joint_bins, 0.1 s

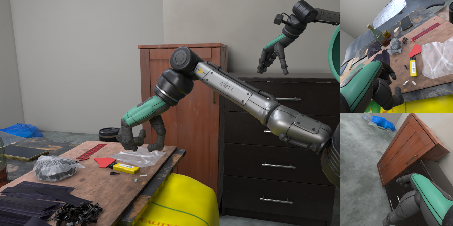R joints 130 23 -88 107 -107 90 -97, 533 29 219, 0 0 -100, 100 0 0, 96, tips 15 -12 123, 21 106 124, 4 106 125, -13 107 122, -28 104 102. L joints -22 47 64 116 42 -85 40, 354 637 66, 0 0 -100, -52 -85 0, 11, tips 17 -27 107, 18 -64 108, 6 -43 75, -10 -41 66, -22 -39 59. Torso joints 92. Camera -190 865 278, 86 -47 -20, -49 -87 -1

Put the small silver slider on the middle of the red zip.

128 128 128 128 128 128 128 255 128 128 128 128 128 128 128 128 128 128 128 128 128 128 128 129 130 120 124 120 126 145 13 129 126 126 129 134 125 128 128 126 128 128 127 129 127 127 128
